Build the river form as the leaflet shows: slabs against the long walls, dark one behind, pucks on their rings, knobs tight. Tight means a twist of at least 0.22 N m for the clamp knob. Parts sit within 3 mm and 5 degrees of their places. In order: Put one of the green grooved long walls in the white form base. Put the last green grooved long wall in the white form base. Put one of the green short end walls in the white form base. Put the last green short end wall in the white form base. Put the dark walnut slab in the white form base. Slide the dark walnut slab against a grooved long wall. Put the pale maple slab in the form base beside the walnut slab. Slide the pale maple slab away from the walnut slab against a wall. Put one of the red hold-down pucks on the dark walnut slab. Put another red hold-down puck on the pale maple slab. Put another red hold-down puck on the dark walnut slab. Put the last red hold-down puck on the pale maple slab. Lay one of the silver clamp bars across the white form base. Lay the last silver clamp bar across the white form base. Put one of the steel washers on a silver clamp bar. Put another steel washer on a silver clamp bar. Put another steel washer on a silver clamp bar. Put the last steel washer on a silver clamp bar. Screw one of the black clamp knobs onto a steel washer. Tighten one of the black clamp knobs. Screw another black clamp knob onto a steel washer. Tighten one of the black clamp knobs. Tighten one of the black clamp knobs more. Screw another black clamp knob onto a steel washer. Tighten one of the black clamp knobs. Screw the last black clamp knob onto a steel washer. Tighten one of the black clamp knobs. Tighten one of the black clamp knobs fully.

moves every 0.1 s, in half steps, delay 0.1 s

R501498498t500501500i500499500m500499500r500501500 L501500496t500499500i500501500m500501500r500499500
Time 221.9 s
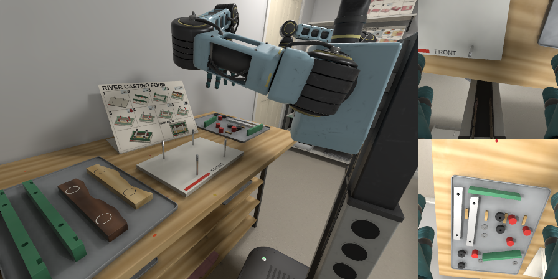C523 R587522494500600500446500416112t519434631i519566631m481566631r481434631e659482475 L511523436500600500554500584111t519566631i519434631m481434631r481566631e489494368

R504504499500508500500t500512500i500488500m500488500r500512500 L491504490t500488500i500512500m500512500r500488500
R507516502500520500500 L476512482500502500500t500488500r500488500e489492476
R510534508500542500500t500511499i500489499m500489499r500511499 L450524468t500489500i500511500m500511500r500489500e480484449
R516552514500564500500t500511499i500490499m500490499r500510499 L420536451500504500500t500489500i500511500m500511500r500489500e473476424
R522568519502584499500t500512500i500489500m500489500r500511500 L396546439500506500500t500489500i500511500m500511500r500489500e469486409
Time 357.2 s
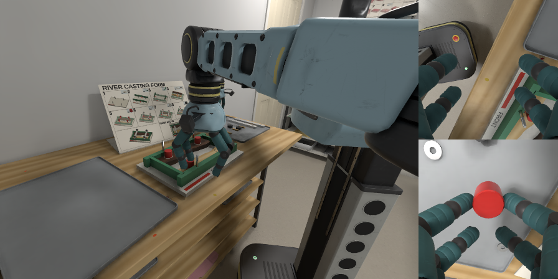C523 R513570516500600501461501408024t519480631i519520631m481515630r481483630e590511517 L497554338500600500405500532055t519536631i519464631m481464631r481536631e539506274

R493472353498506501500t500502500i500496499m500502501r500498501
R492472351i500497499m500503500r500498500
R492472351498506499500t500502499m500502500r500498500
R494474350m500502500r500498500e432522494
R494474350498506499500i500497499
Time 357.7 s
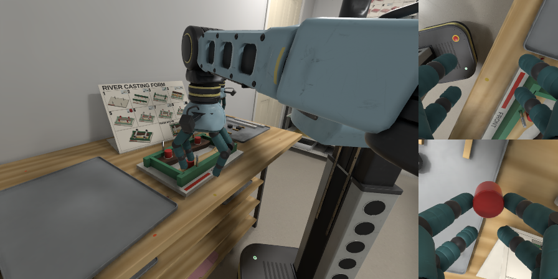C523 R511565487500600501458501409025t519480631i519521631m481517630r481481630e582514516 L497554338500600500405500532055t519536631i519464631m481464631r481536631e539506274

R492478351t500501500i500498500
R492484351498506501500t500502499i500496499
R492490351t500503499i500495499m500498500r500502500
R492494351498506501500
R494496350t500503499i500494498m500497499r500503499e387528442
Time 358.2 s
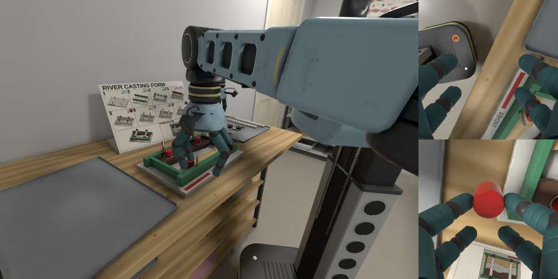C523 R509562458500600501454501411025t519480631i519521631m481517630r481481630e563520511 L497554338500600500405500532055t519536631i519464631m481464631r481536631e539506274

R495498352498506501500m500499500r500501500
R494500357i500496499
R495502367498504501500m500501500r500499500
R497516391498504501500t500502500r500498500
R498538424i500497499m500502500
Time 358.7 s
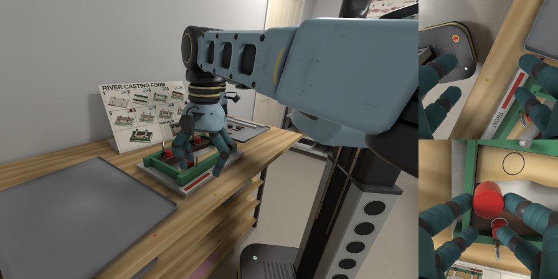C523 R508563430500600501451501413025t519480631i519521631m481516630r481481630e542524496 L497554338500600500405500532055t519536631i519464631m481464631r481536631e539506274

R501556458i500496499m500501500
R501562481
R503550495
hold
R502514501
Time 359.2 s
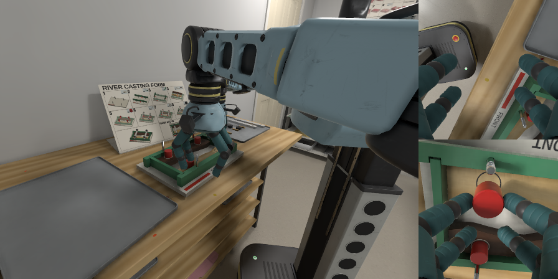C523 R508573425500600500451500413025t519480631i519521631m481517630r481480630e540529493 L497554338500600500405500532055t519536631i519464631m481464631r481536631e539506274

hold
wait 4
R502498501
R503498503
hold
hold
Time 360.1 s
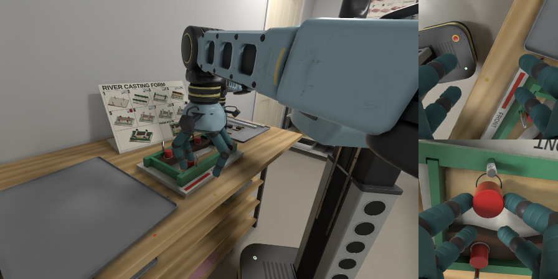C523 R508574425500600500451500413025t519480631i519521631m481517630r481480630e541529493 L497554338500600500405500532055t519536631i519464631m481464631r481536631e539506274

hold
R501512502
R501524502
R500534500
R502536499
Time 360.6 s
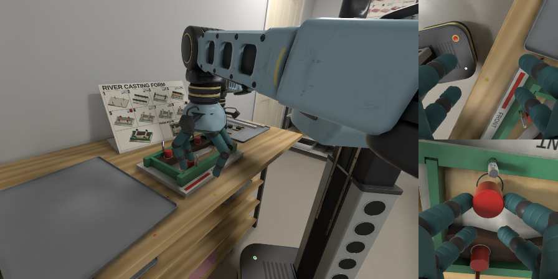C523 R507576425500600500451500413025t519480631i519521631m481517630r481480630e541531493 L497554338500600500405500532055t519536631i519464631m481464631r481536631e539506274

R502532499
R502526501
hold
Ri500497499
Rt500501500i500499500
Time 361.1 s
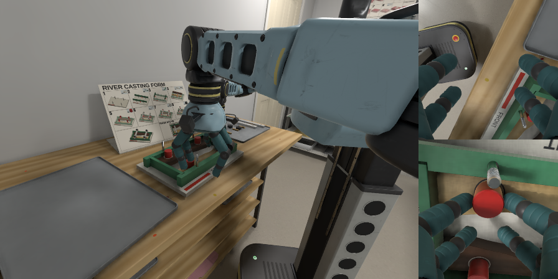C523 R507581425500600500451500413025t519480631i519521631m481517630r481480630e542532493 L497554338500600500405500532055t519536631i519464631m481464631r481536631e539506274

Rt500499500i500501500m500501500r500499500
Rt500496500i500503500m500504500r500496500
Rt500494500i500505500m500506500r500494500
Rt500494500i500505500m500507501
Rm500506501r500496501
Rt500499500
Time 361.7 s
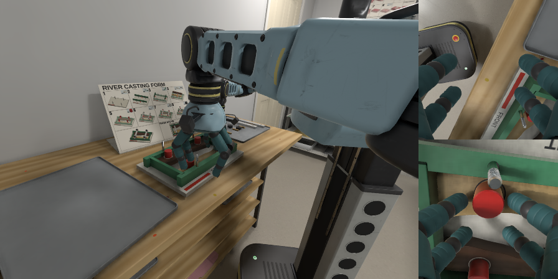C523 R507581425500600500451500413037t519473631i519526631m481524631r481475630e542532493 L497554338500600500405500532055t519536631i519464631m481464631r481536631e539506274

R502498499
R502486499m500502500
R502468499
R502440501
R502420501e485464500
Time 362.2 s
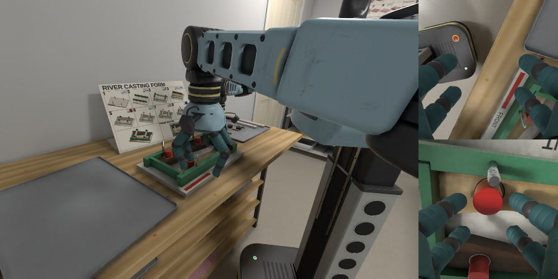C523 R507577425499600500451500413038t519473631i519527631m481527631r481473631e541531493 L497554338500600500405500532055t519536631i519464631m481464631r481536631e539506274

R502416501
R502426499
R502450499
hold
hold
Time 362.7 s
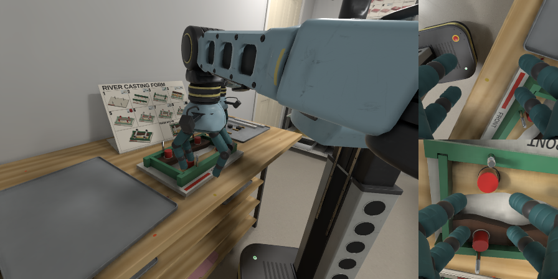C523 R508565425499600500451500413038t519473631i519527631m481527631r481473631e539525493 L497554338500600500405500532055t519536631i519464631m481464631r481536631e539506274

hold
hold
R507500517500512500500t500501500i500499500r500501500
R512500536500528500500t500505499i500493499m500493499r500507499
R523500568500554500500t500502500i500498500m500497500r500502500
R530500595500576500500t500506498i500491498m500492498r500509498
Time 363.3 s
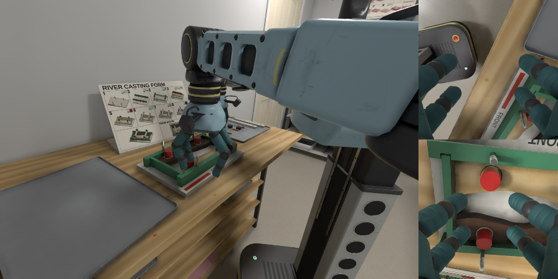C523 R508564428500600500444500417032t519476631i519524631m481524631r481476631e542525496 L497554338500600500405500532055t519536631i519464631m481464631r481536631e539506274

R537498614500592500500t500499500i500501500m500501500r500499500
R540500624499600498500t500499500
R541498626499602498500m500503501
R541500626499604498500
R541500626502604499500
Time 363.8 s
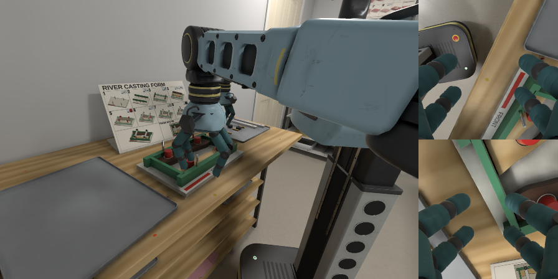C523 R515564450500600499406499466032t519476631i519524631m481524631r481476631e564521511 L497554338500600500405500532055t519536631i519464631m481464631r481536631e539506274

R541504628502604499500
R541508628502604499500
R541512628502604499500
R541516626502604499500
R541520626502604499500
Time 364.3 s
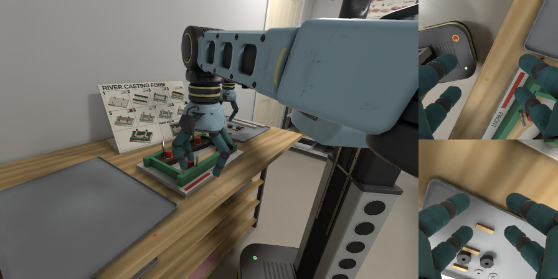C523 R523566475500600500407500537032t519476631i519524631m481524631r481476631e590511517 L497554338500600500405500532055t519536631i519464631m481464631r481536631e539506274

R541522626500604500500
R541524626500602500500e581458486
R541524628500602500500e566466484
R541524628502604499500e554476485
R541524628502604499500
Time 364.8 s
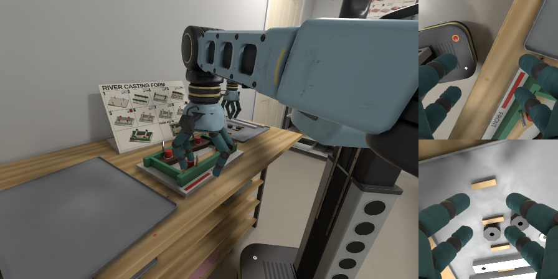C523 R530571501500600499454501589032t519476631i519524631m481524631r481476631e606502514 L497554338500600500405500532055t519536631i519464631m481464631r481536631e539506274

R541522626502604499500
R541522626502604499500
R541524626502604499500
R540524624502602499500
R538524618502598499500
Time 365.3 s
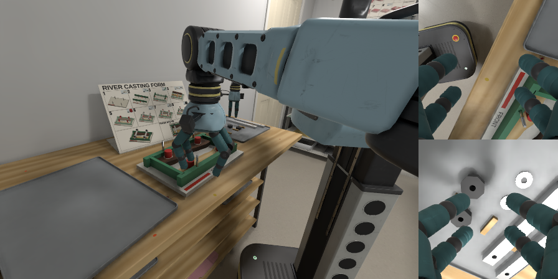C523 R538576526500600499524501597032t519476631i519524631m481524631r481476631e610499512 L497554338500600500405500532055t519536631i519464631m481464631r481536631e539506274

R533518599502582499500
R524514574502562499500
R514508544502536499500
R508504521502518499500
hold
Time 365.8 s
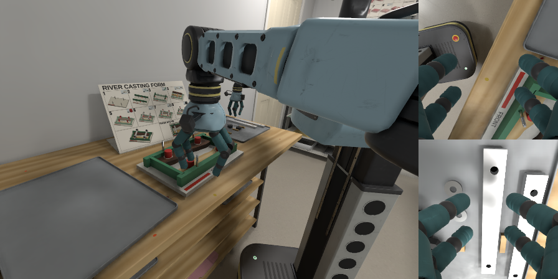C523 R543579543500600499566501576032t519476631i519524631m481524631r481476631e609500513 L497553338500600500405500532055t519536631i519464631m481464631r481536631e539506274

R502498499
hold
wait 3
R501498496
hold
R501498496
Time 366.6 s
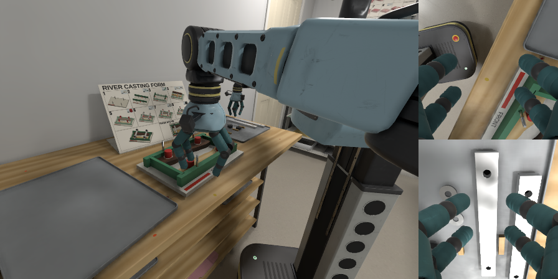C523 R543579543500600500567500575032t519476631i519524631m481524631r481476631e609500513 L497554338500600500405500532055t519536631i519464631m481464631r481536631e539506274

hold
hold
R505512495
R510528491
R513548488
R515558488
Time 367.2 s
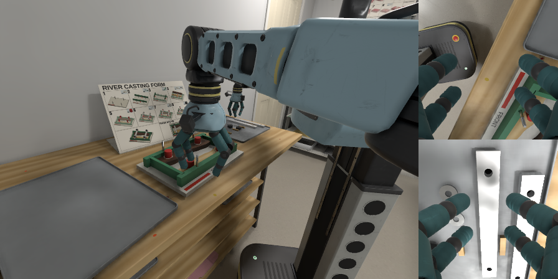C523 R544582542500600500567500575032t519476631i519524631m481524631r481476631e609500513 L497554338500600500405500532055t519536631i519464631m481464631r481536631e539506274

R512554491
R507540494t500504500i500496500m500496500r500504500
R503524497
R501512498t500504500i500496500m500495500r500504500
Rt500504500i500496500m500496500r500504500
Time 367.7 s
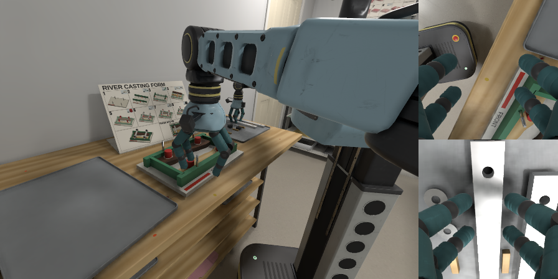C523 R545591541500600500567500575026t519479631i519521631m481521631r481479631e607501514 L497554338500600500405500532055t519536631i519464631m481464631r481536631e539506274

Rt500504500i500496500m500496500r500504500
Rt500501500i500499500m500499500r500501500
Rt500512495i500480492m500480492r500519492
R502492499t500524488i500463479m500463479r500536480
R502482499t500531482i500455467m500455467r500544468
R501462498i500456468e514498496
R503444497
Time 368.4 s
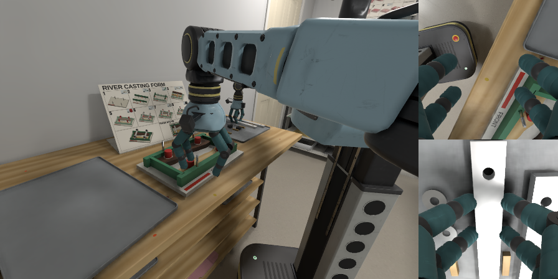C523 R545590541500600500567500575019t519483630i519518630m481518631r481483630e608500513 L497554339500600500405500532055t519536631i519464631m481464631r481536631e539506274

R501438498t500529484
R501442498
R501460498500500500500
hold
hold
